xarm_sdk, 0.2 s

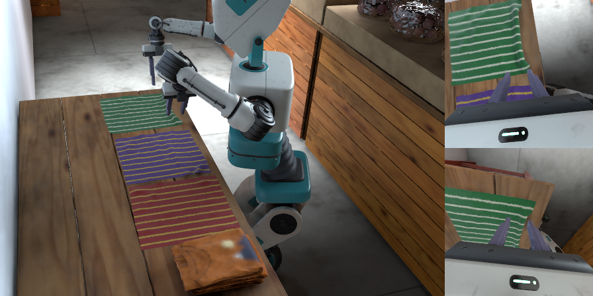R 470 -435 878, -11 26 -96, -92 -38 0, 48. L 364 -179 877, 17 -41 -89, -93 -38 0, 48. Base. Camera 99 1638 1864, 3 -85 -53, -100 -7 6
right.set_servo_cartesian([470.2, -434.6, 878.4, 180.0, 16.6, -67.6])
right.set_gripper_position(317)
left.set_servo_cartesian([363.8, -178.7, 876.7, -179.8, -26.5, -67.8])
left.set_gripper_position(316)
base.move(0.0, 0.0, 0.0)

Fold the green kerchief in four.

right.set_servo_cartesian([479.8, -410.6, 898.6, 179.9, 14.5, -67.5])
left.set_servo_cartesian([369.9, -146.0, 897.8, -180.0, -23.8, -67.7])
